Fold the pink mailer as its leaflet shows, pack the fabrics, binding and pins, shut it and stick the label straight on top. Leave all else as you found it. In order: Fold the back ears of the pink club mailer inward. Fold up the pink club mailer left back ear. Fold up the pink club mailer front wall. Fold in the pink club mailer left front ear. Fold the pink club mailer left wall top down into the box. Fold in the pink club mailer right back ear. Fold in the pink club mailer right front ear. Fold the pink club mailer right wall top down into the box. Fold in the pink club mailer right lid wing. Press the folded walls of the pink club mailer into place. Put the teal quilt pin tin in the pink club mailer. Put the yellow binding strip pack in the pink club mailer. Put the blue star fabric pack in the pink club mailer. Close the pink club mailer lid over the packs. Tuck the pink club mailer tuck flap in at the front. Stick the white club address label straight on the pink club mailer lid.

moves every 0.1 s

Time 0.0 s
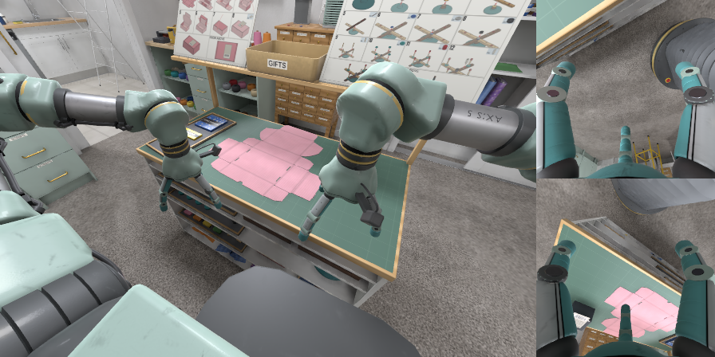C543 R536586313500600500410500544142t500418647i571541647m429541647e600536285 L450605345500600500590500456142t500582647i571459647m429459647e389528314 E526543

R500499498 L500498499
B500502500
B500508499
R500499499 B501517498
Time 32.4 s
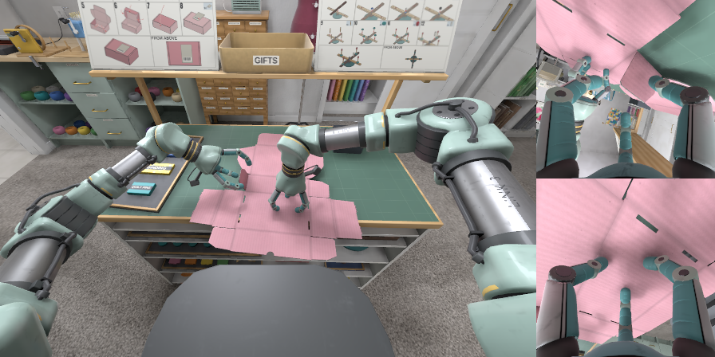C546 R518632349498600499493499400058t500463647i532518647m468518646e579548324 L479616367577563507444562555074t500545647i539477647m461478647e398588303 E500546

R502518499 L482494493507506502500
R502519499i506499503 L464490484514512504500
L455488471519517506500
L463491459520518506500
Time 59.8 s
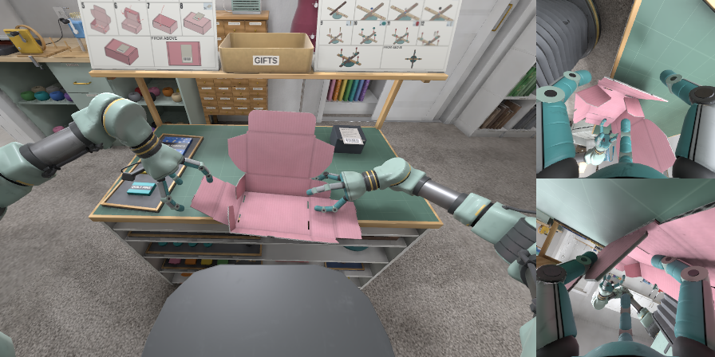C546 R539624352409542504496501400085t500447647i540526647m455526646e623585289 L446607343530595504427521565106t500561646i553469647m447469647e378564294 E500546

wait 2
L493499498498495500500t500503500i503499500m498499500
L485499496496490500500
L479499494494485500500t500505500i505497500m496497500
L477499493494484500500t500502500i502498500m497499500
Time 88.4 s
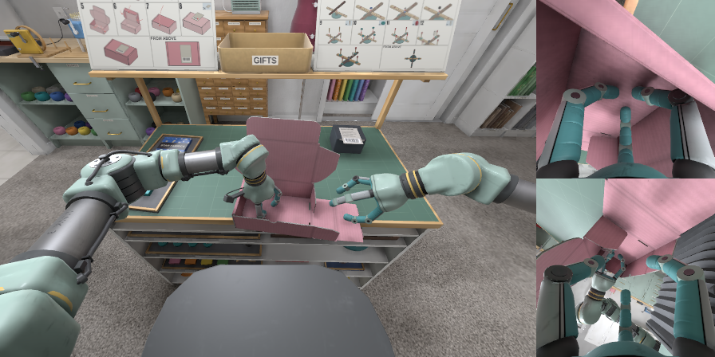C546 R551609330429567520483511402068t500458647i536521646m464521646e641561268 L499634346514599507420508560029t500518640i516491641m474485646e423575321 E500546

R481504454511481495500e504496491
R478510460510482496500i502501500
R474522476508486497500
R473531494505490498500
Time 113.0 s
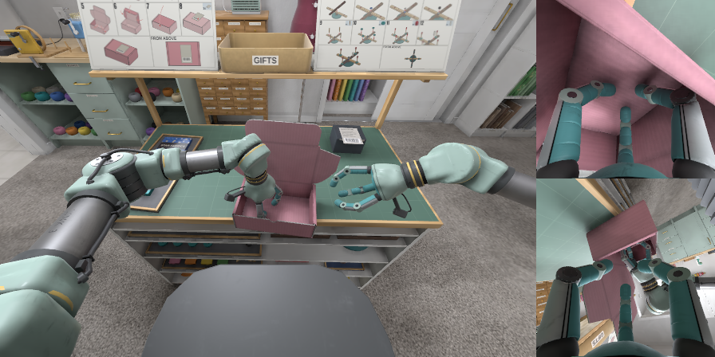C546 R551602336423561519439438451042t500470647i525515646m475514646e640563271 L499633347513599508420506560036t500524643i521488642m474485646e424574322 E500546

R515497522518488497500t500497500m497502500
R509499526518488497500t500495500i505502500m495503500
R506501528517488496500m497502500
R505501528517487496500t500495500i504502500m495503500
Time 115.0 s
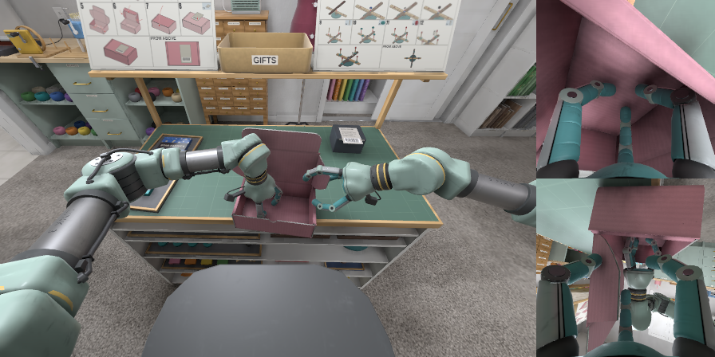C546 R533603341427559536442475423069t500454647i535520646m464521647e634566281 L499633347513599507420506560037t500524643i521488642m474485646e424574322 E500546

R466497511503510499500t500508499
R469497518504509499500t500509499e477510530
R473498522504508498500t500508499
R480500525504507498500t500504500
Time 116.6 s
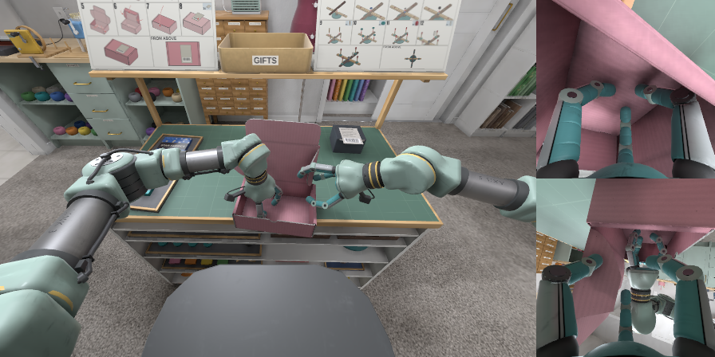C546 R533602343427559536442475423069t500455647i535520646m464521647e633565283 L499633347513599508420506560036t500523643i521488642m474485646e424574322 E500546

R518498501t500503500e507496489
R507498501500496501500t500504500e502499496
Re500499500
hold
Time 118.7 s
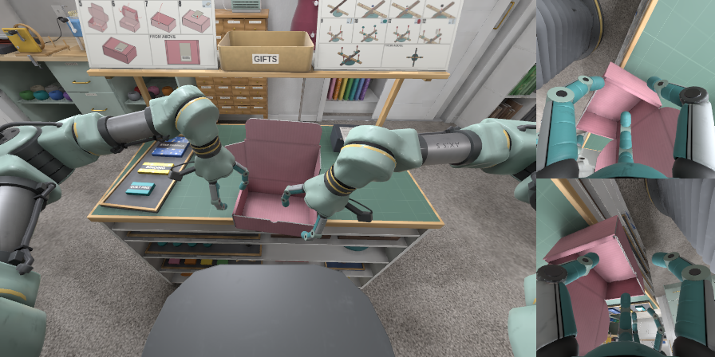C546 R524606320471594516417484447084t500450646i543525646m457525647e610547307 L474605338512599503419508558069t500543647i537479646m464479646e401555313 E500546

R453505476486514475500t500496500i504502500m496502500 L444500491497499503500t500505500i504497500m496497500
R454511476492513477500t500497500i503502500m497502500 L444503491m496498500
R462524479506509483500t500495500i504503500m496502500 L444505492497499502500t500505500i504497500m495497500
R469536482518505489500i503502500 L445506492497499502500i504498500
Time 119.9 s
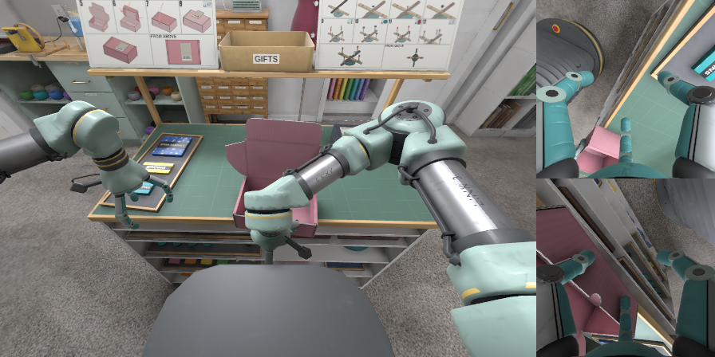C546 R505627315505597525408514464097t500444647i549528646m451528647e564550325 L417612330504600493417507555102t500559647i551470647m449471646e370554282 E500546

R503499513501498501500 L446508493t500505500i505497500m495497500
R503499517 L445508493497499502500t500502500i502499500m498499500
R504499520500497500500 L445508493497499503500t500506500i505497500m495497500
R504499522e511494499 L448507493i504498500
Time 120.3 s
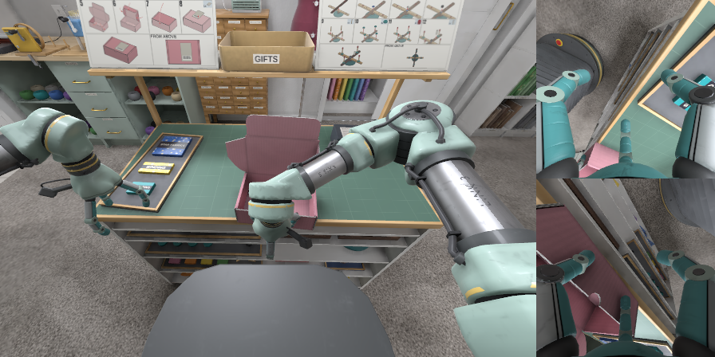C546 R506627321503597526409513461097t500444647i549528646m451528647e567550325 L398615328502599490416507554112t500564647i555468647m445468647e365554273 E500546

R504499524500497500500e511494499 L463504495
R505498525500497500500e508496498 Lt500501500
R504499525500497500500 L495500498
R504499525500497500500
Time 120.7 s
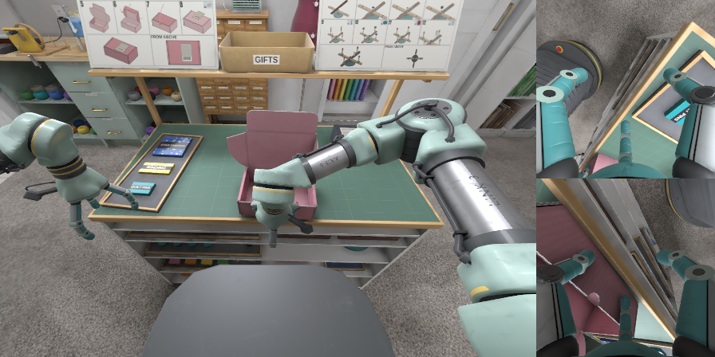C546 R507627329503597525410513458097t500444647i549528646m451528647e571548325 L391616327501599489416506554116t500566647i557467647m443467647e363553269 E500546

R504498526500497500500
R504498525501497500500
R504499524501497500500
R504499522501497500500
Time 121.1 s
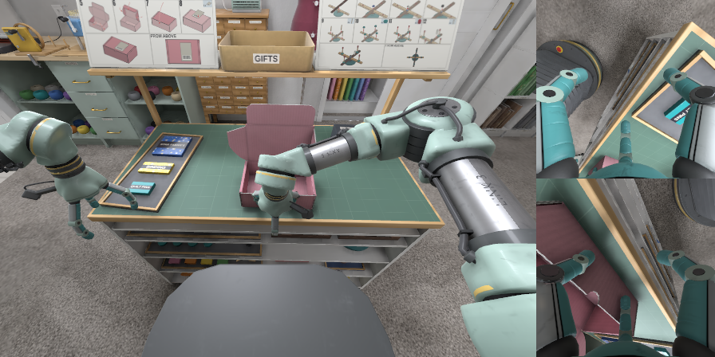C546 R508627337502597526412514455097t500444647i549528646m451528647e573548324 L391616327501599490416506554116t500566647i557467647m443467647e363554268 E500546

R504499519500498500500
R503499515500498500500
R502499511
R502498507
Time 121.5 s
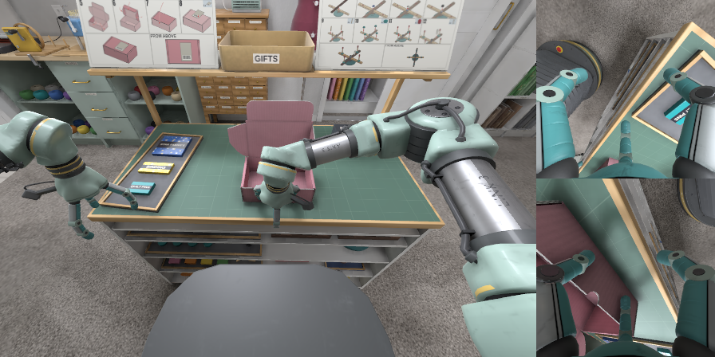C546 R508627343502597526413514453097t500444647i549528646m451528647e574548324 L391616327501599489416506554116t500566647i557467647m443467647e363554268 E500546

hold
hold
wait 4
R502499498 L501497498
hold
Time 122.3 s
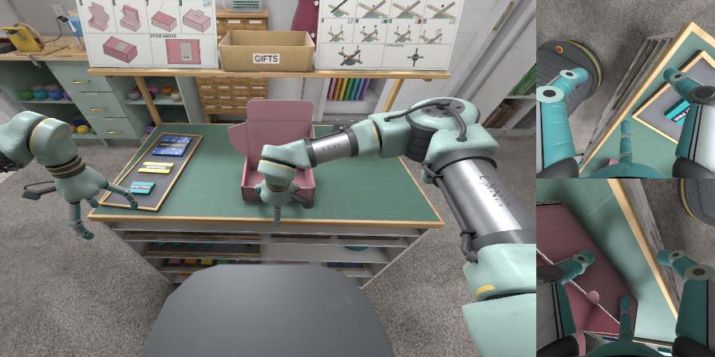C546 R509627343502597526413514453097t500444647i549528646m451528647e574548324 L391616327501599489416506554116t500566647i557467647m443467647e363554268 E500546

hold
hold
hold
R501495491
R503490484500499501500
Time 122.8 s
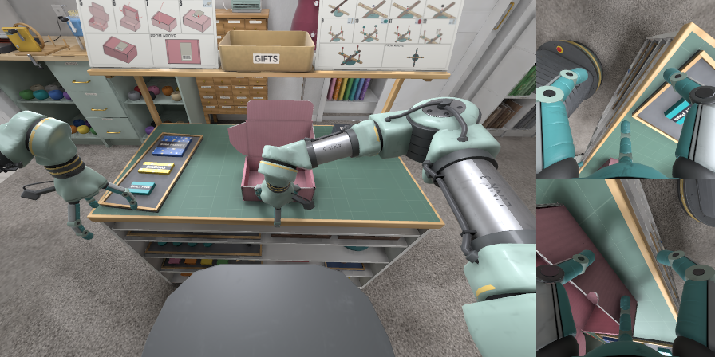C546 R509626342501597526413514453097t500444647i549528646m451528647e575548324 L391616327501599489416506554116t500566647i557467647m443467647e363553268 E500546

R517485481500498502500
R533483483500496505500t500501500i499499500m501500500
R543485489501492510500t500506500i493496500m507496500e567497478
R545488493502488515500t500504500i497498500m503498500e578506469
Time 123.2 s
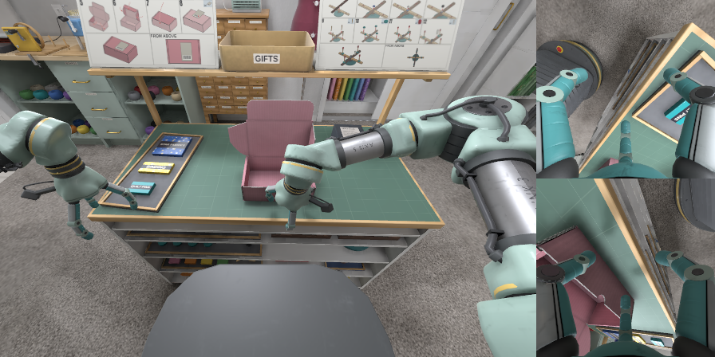C546 R518622337493596526415508448090t500447647i546526646m454526647e587546320 L391616327501599489416506554116t500566647i557467647m443467647e363553268 E500546

R542491497502485519500t500506500i492495500m508496500e583513460
R539492498502483521500t500515498i481489497m519489497e579519453
R538494499502483521500t500501500i499499500m501499500e574520448
R537493499502483521500t500509499i490494498m510494498e565518446
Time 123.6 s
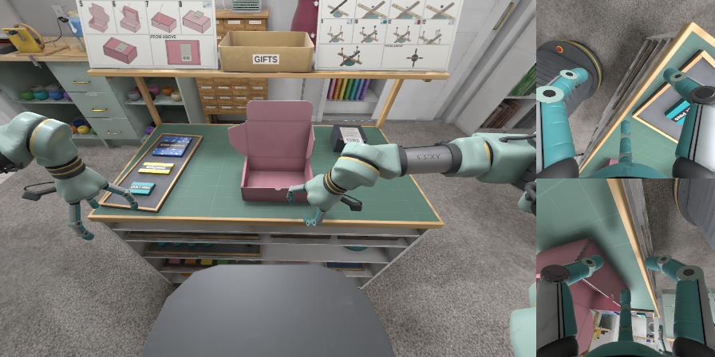C546 R530620337467591524426491433069t500455646i536521646m464521646e613551306 L391616327501599489416506554116t500566647i557467647m443467647e363554268 E500546

R537493499502483521500t500497501i506504501m494503501
R537493501502483521500t500500501i501501501m499501501
R537493502503483521500t500499501
R536492502503483521500t500503500i499499500m501499500
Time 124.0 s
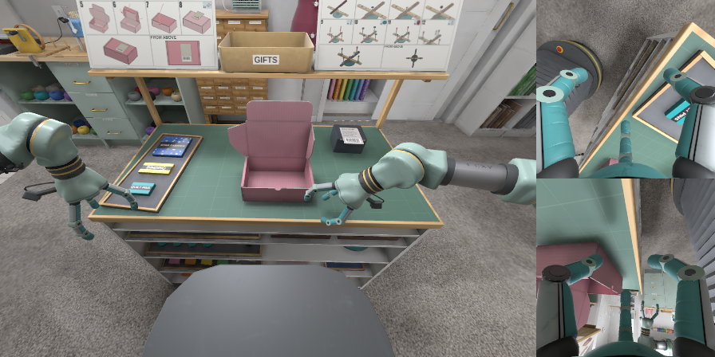C546 R541618337442580517444477420071t500456647i538522647m462522647e630556289 L391616327501599489416506554116t500566647i557467647m443467647e363554268 E500546

R535491502503483521500t500506499i493496499m507496499
R532491501503484521500t500503500i498499500m502499500
R522493501502488515500t500506499i492496499m508496499
R512495500502493509500t500499500i502501500m498501500
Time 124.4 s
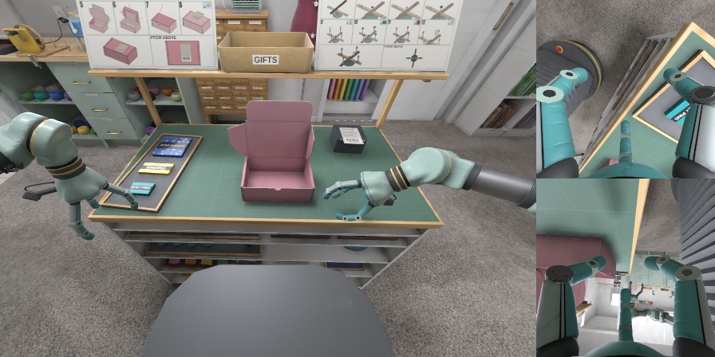C546 R550616338426567509462470413062t500460646i533519646m467519646e636561278 L391616327501599489416506554116t500566647i557467647m443467647e363554268 E500546

hold
R500498498i504502501
hold
hold
hold
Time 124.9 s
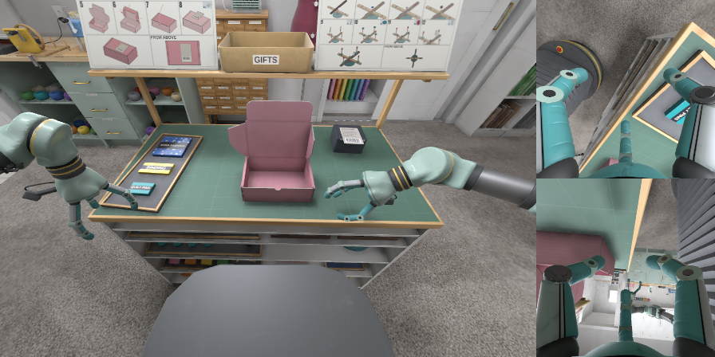C546 R551615338424565508465470411066t500459646i536521647m465520646e636562277 L391616327501599489416506554116t500566647i557467647m443467647e363554268 E500546

B501500500
B508501499
B520502498
B533503498
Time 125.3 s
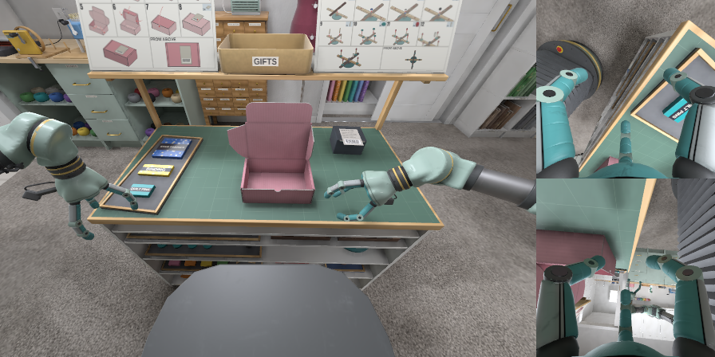C546 R551615338424564508465470411066t500459646i536521647m465520646e636562281 L391616328501599490416506554116t500566647i557467647m443467647e362554272 E500546

B542503497
L500501503499500500500 B546504497
B543504497
B534503498
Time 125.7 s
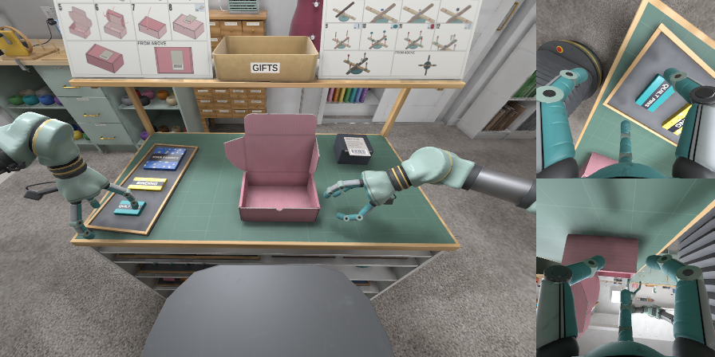C546 R551616337424565507465469411066t500459646i536521647m465520646e636562277 L391617327501599489416507554116t500566647i557467647m443467647e363554268 E500546

B521501498
hold
hold
hold
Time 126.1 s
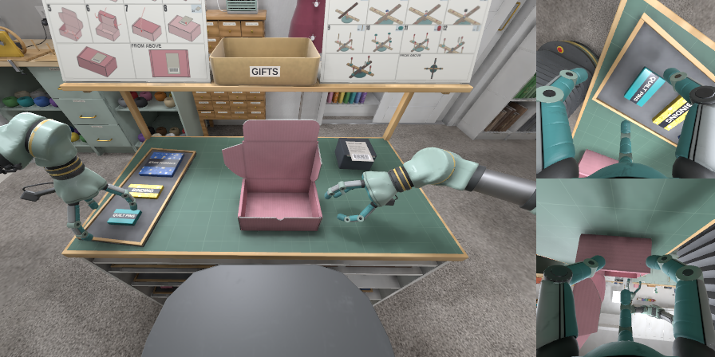C546 R551615337424565508465470411066t500459646i536521647m465520646e637562276 L391616326501599489416506554116t500566647i557467647m443467647e362554267 E500546

hold
hold
hold
hold
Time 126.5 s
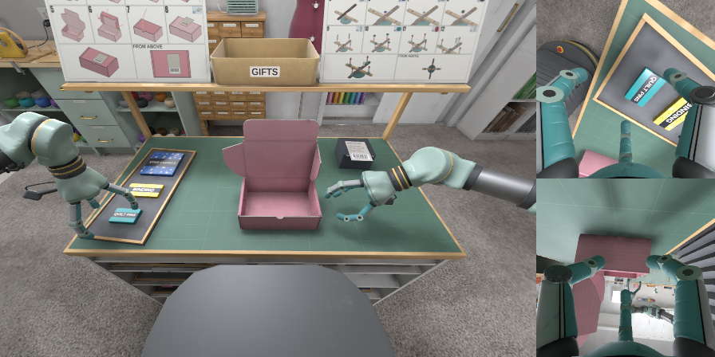C546 R551615338424565507465470411066t500459646i536521647m465520646e636562277 L391616327501599489416507553116t500566647i557467647m443467647e363554269 E500546

hold
hold
hold
hold
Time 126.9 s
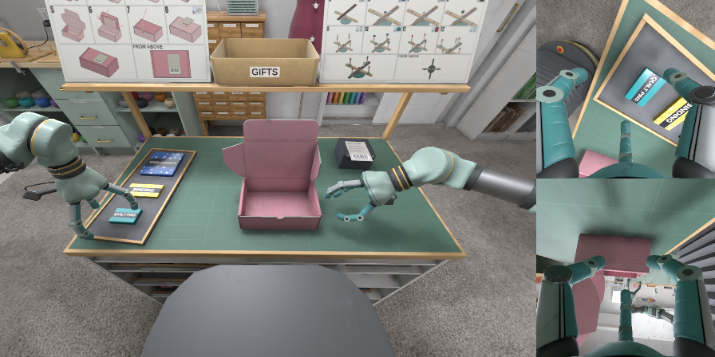C546 R551615338424565508465470411066t500459646i536521647m465520646e636562278 L391616327501599489416506554116t500566647i557467647m443467647e363554269 E500546

R496504502 L501507503t500499500i499501500m501501500
R492509505500499500500 L501515505500500501500i500501500m501500500
R489513507500498501500 L501522508t500495501i495503501m506503501
R489514508 L501524508t500497500i497501500m503501500
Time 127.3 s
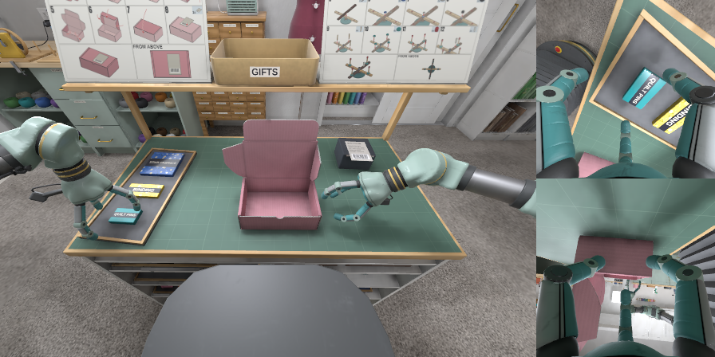C546 R549617339424564507466470411066t500459646i536521647m465520646e635563280 L391620329500599489416506553113t500564647i556468647m444467647e364555271 E500546

R492514505 L500522506t500494501i492504501m508505501
R496514502 L500519502t500500499i499500499m500501499
R499514500 L500516500t500498500i495503500m505503500
R500513499 L501514499t500491500i488507500m513507500
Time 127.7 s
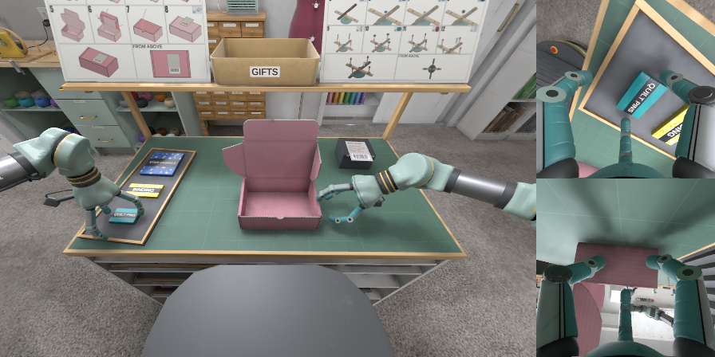C546 R547622340423564506467469411066t500459646i536521647m465520646e633566282 L391627330500599489416506553103t500561647i551470647m449471647e364558272 E500546

R500514499 L501510499t500499500i499501500m502501500
R500513499 Lt500500499i503498500m497498500
R500511499 Lt500503499m492496499
Rm507497501 Lm496498500
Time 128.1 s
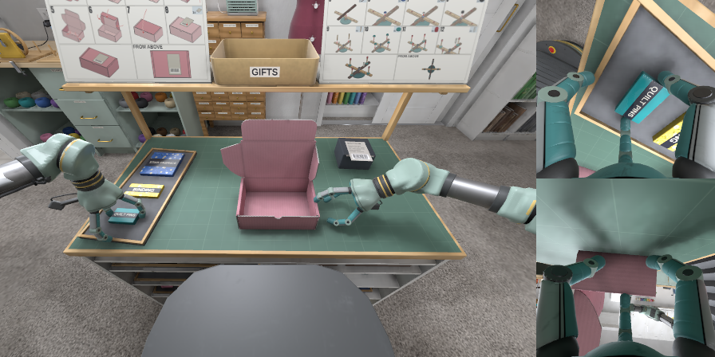C546 R547626341423563506467469411073t500459646i536521647m455525646e632568283 L391630331500599489416506554100t500559646i550471647m451471647e365559273 E500546

Rm512495501 Lt500499500i501500499m500500499
Rm514494500 Lt500494500i495503500m506504500
Rm517492500 Li498501500m502502500
Rm518492499 Lt500495500i495503500m505503500
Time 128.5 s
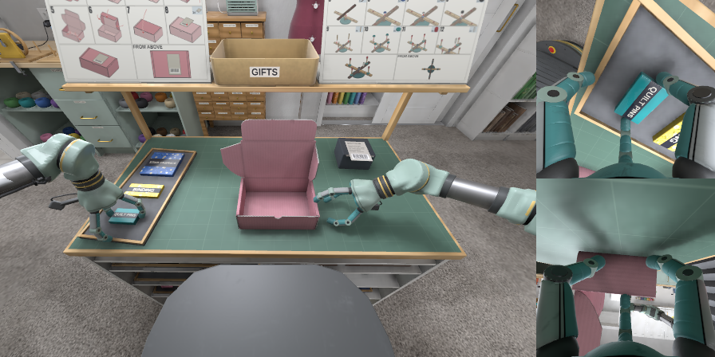C546 R547626341422562507468469411073t500459646i536521647m455525647e632569283 L391630331500599489416506553096t500556646i548472647m452472646e365559273 E500546

Rm520491499 Lt500487500i484509499m516510499
Rm521490498 Lt500479498i473516495m527516495
Rm522490498 Lt500474495i471517492m531519492
Rm522489497 Lt500480497i485509496m521520495
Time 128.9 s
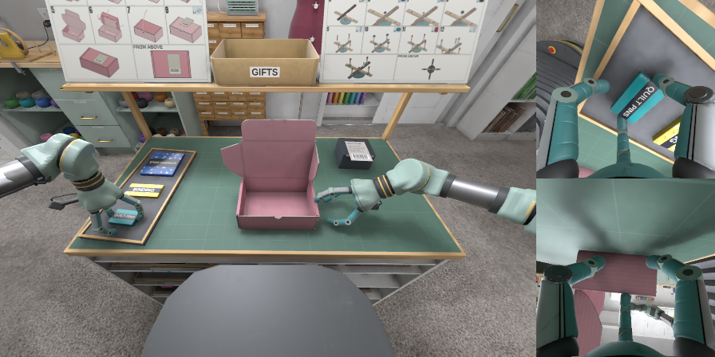C546 R547626341422562507468469411071t500459646i536521647m457524647e632569283 L391630331500599489416506553069t500550647i525486643m462469646e365559273 E500546

Rm523489497 Lt500489499i501499501m512511498
Rm524488496 Lt500497500i508495503m502505500
Rm525488496 Lt500502500i509495502m496502500
Rm526487496 Li506497501m496502500
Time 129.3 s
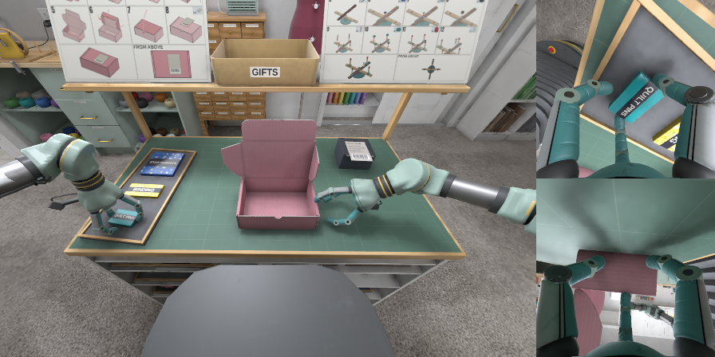C546 R547625341422562507468469411071t500459646i536521647m458524647e633569283 L391630331500599489416506553070t500551647i525485644m464467646e365559273 E500546

Rm526487495
Rm527487495
Rm528486494 Lt500496500i500500502m500509501
Lt500489499i491505499m510515499
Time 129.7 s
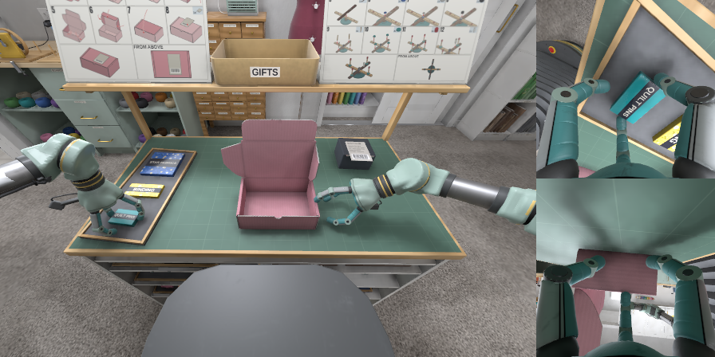C546 R547625341422562507468469410070t500459646i536521647m460523647e633569283 L391630331500599489416506553076t500553646i529483645m459469646e365559273 E500546

R501508498m529486493 Lt500481498i482510495m520518496
Rm529485493 Lt500479497i481511492m525517494
Rm530485492 Lt500483498i491505496m519515496
Lt500489499i504498502m509516498
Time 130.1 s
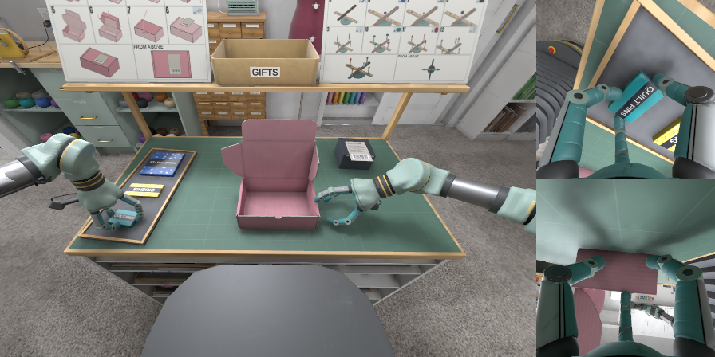C546 R547625341422562507468469410069t500459646i536521647m460523647e633569283 L391630331500599489416506553059t500550646i513493640m465467646e365559273 E500546

Rm531484491 Lt500492499i511494505m501515499
Lt500494500i512493505m498514500
Rm531484491 L501498500t500496500i509494503m498512500
Rm532484490 L501494500t500497500i507496502m501508500
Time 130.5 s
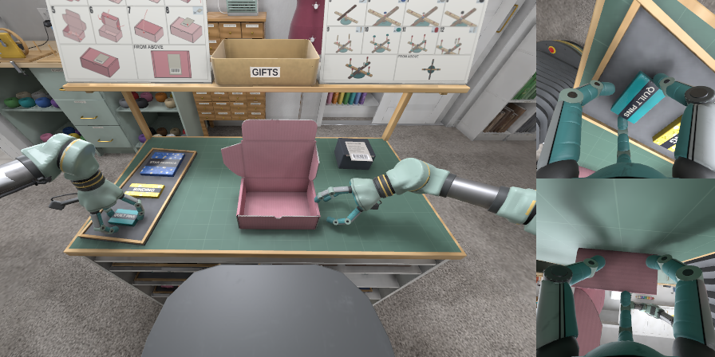C546 R547625341421562507468469410069t500459646i536521647m461522647e633569283 L391630331500599489416506553071t500552647i524486645m458471646e365559273 E500546

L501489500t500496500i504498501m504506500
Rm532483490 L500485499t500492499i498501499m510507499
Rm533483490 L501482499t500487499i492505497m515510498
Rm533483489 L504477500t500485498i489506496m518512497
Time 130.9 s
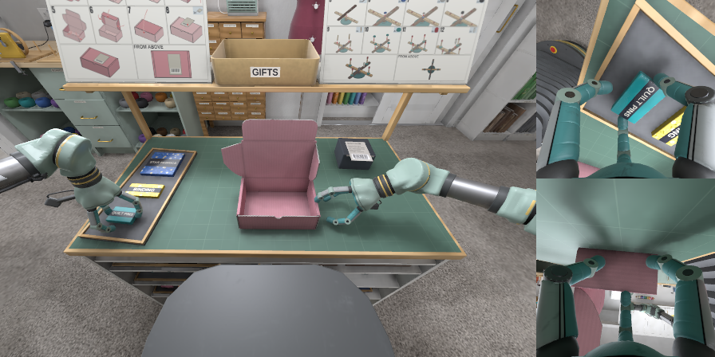C546 R546625341421562507468469410068t500459646i536521647m462522647e633569283 L391627331500599489416506553070t500552646i524486644m460470646e365558273 E500546

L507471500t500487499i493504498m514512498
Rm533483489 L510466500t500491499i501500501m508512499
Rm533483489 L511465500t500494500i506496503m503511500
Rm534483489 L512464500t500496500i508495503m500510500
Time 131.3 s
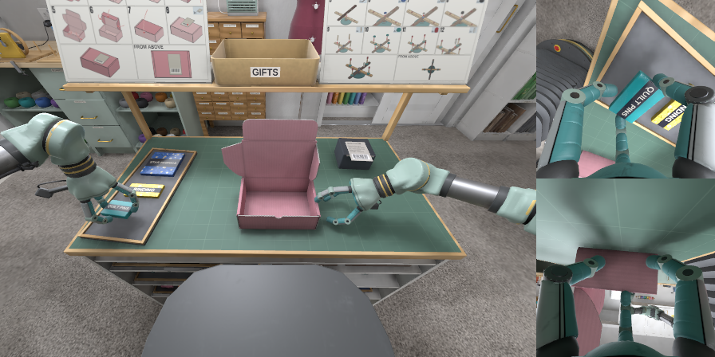C546 R546625341421561507468469410068t500459646i536521647m462522646e633569283 L393617331500599489416506553066t500551646i520488644m463468646e365555273 E500546

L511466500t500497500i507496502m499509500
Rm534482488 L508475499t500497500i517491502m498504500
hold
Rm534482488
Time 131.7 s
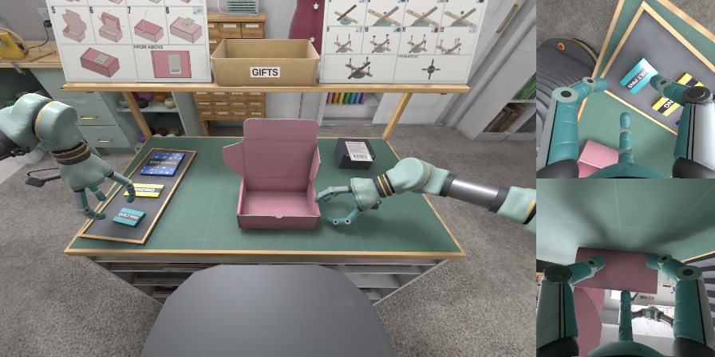C546 R546625341421561507468469410067t500459646i536521647m463521646e633569283 L396608331500599489416506554071t500546646i535480647m462477646e365551274 E500546

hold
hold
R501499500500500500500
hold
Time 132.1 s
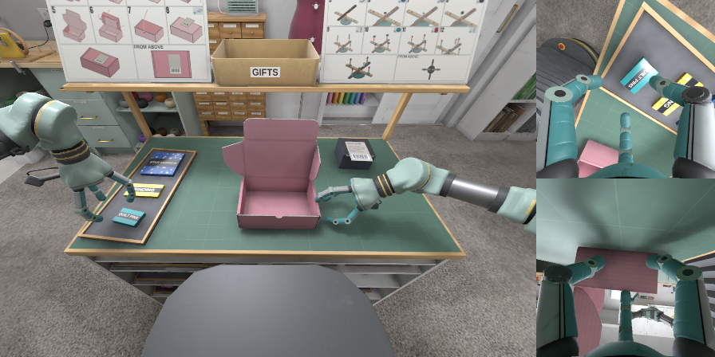C546 R546624341421561507468469410067t500459646i536521647m463521646e633569283 L396608331500599489416506553075t500546646i539478647m461477646e365551274 E500546

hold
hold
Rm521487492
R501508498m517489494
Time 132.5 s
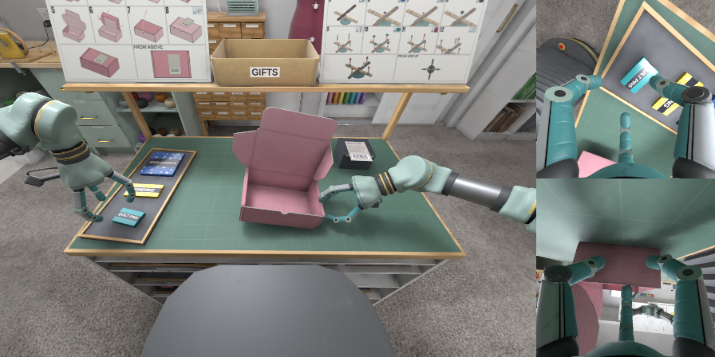C546 R546622342420559507469468410057t500459646i536521647m477516643e633568283 L396608331500599489416506554075t500546646i539478647m461477646e365551274 E500546

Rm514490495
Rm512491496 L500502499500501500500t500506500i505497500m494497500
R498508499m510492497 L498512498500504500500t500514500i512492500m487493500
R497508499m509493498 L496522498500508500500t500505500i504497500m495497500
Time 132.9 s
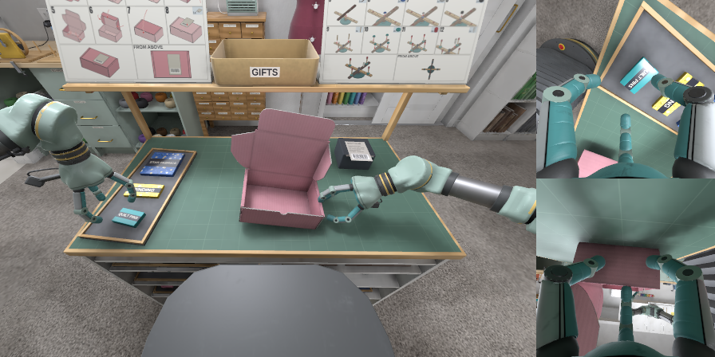C546 R546623342420560507469468410059t500459646i536521647m474517644e633569283 L396609331500599489416506555086t500552647i544475647m456475646e365552274 E500546

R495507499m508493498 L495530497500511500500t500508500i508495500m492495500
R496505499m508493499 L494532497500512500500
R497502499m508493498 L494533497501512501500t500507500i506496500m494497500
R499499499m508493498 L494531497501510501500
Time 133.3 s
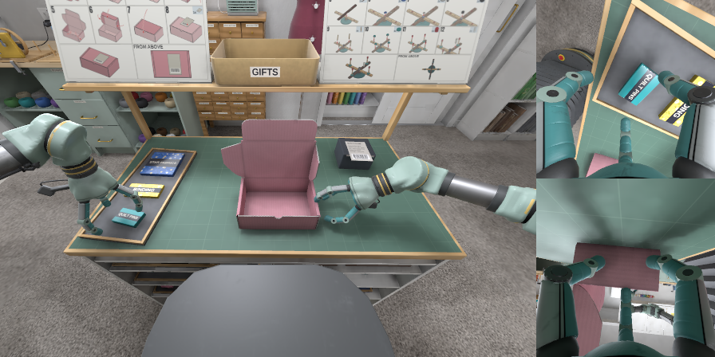C546 R545623341421560507469469410062t500459646i536521647m469518646e632569283 L394620330498599489424506565102t500560647i551470647m449470647e365555273 E500546

R500496499m507494498 L497526498501507500500t500502500m498499500
R500494499m506495499 L498521498
R501493499m504496499 L500517499
R502491499m502497499 L500513499t500497500i500501500m501501500
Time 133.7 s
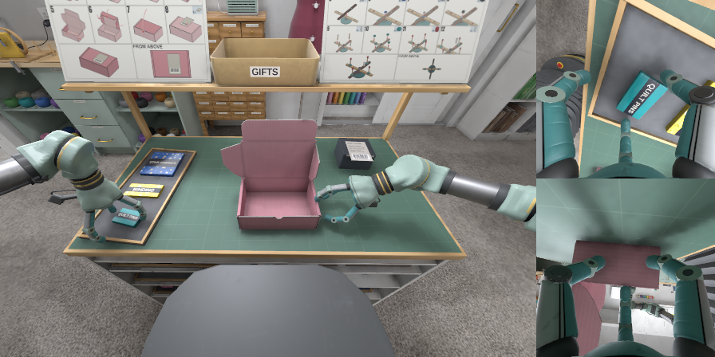C546 R544622341421561507468469410059t500459646i536521647m473515646e632568283 L392628329498599490428505569106t500561647i553469647m447470647e364558272 E500546

R505488499m499500500 L501508499t500493500i495503500m506504500
R508485499m493505501 Lt500495500i497502500m504502500
R510483499m491506501 Lt500499500i499501500m502501500
R510485498m493506501 Lt500492500i488507500m513507500
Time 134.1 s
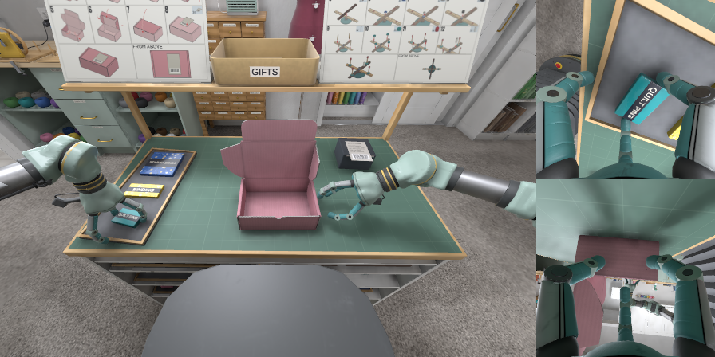C546 R546618341421561507468469410063t500459646i536521647m469517646e633566282 L392630329498599490428505569098t500556647i550471647m451472647e364559272 E500546

R507489499m496503501 Lt500500499i499501500m501500500
Lt500501500m498499500
hold
L500499499t500499501i498501500m502502500
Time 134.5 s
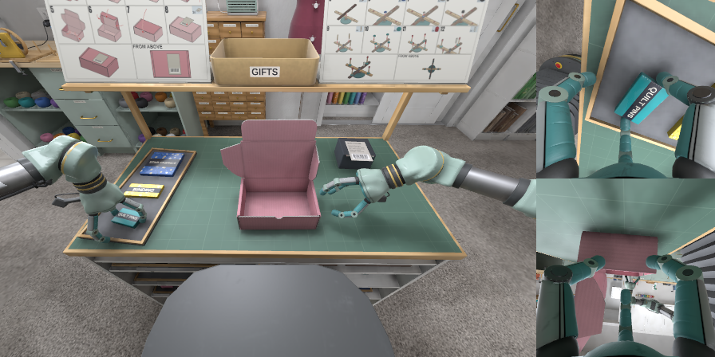C546 R548616341421561507468469410066t500459646i536521647m465520647e634564281 L392630329498599490428505569095t500556647i548473647m452472647e364559272 E500546

Lt500493500i489506499m510506499
Lt500487499i481511498m518511498
Lt500485498i480511496m520512497
Lt500489499i490506498m513511498
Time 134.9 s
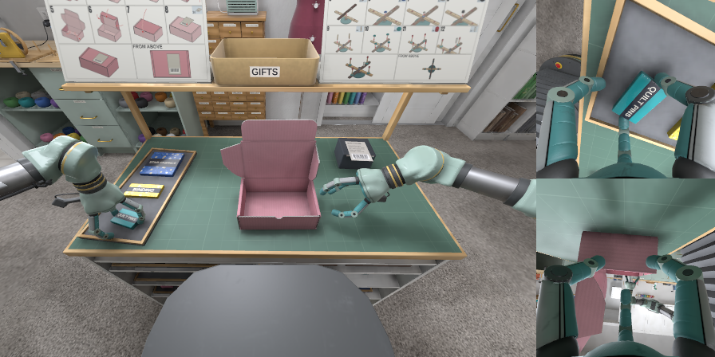C546 R548615341421561507468469410066t500459646i536521647m465520647e634564281 L392630329498599490428505569077t500553647i532482645m460472646e364559272 E500546

Li498501500m508513499
Lt500493500i502499501m505507500
Lt500498500m501502500
Lt500496500i499501501m502507500
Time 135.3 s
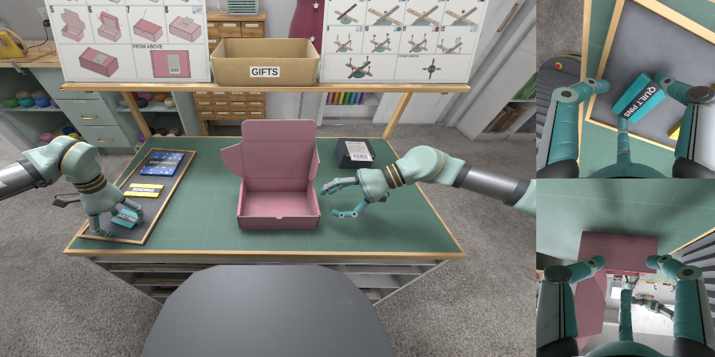C546 R548615341421561507468469410066t500459646i536521647m465520647e634564281 L392630329498599490428505569075t500553646i529483645m460470647e364559272 E500546

Lt500490500i492505499m510512499
Lt500483498i484509495m518517496
Lt500481498i483509494m521518495
Lt500476496i484509492m526522492
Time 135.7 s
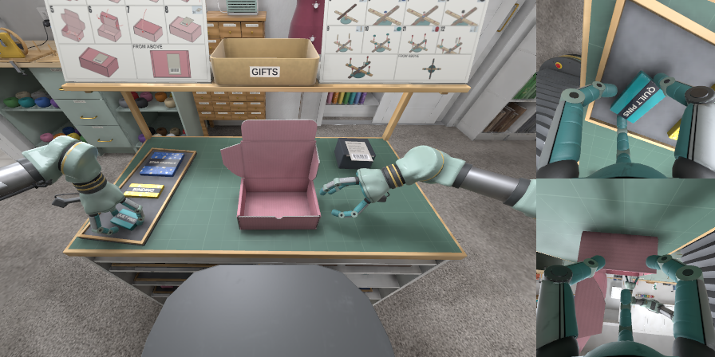C546 R548616341421561507468469410066t500459646i536521647m465520647e634564281 L392630329498599490428505569063t500552646i517490642m463470646e364559272 E500546

Li491505495m523523492
Lt500480497i499501500m516523494
Lt500485499i505497504m509522497
Lt500489499i509495505m505520498
